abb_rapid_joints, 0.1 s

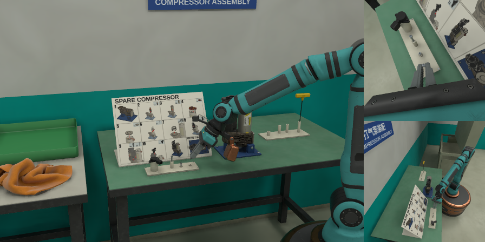R joints -46 -3 125 25 26 141, 471 481 798, 24 52 -82, 91 -42 0, 7. Camera -814 1163 1444, 85 -42 -32, -44 -90 0
MoveAbsJ [-45.8,-2.6,124.6,24.9,26.5,141.4], vmax, fine, tool0;
g_MoveTo 7.1;

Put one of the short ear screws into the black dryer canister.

MoveAbsJ [-45.5,-6.6,120.9,20.1,33.7,146.9], vmax, fine, tool0;
g_MoveTo 0.4;
